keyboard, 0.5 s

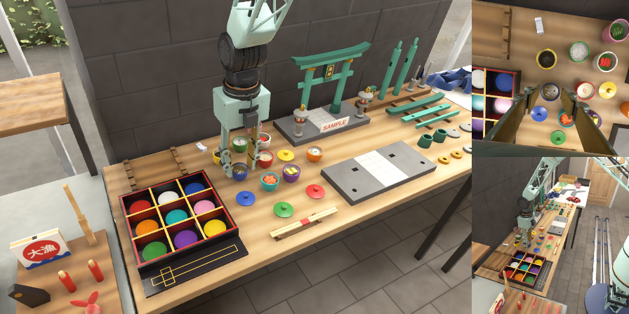R 18 614 671, 0 100 0, 90 0 43, 60. Base. Camera 1468, 1 66 75, 100 -1 0

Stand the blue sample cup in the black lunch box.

> a1 r15 x15
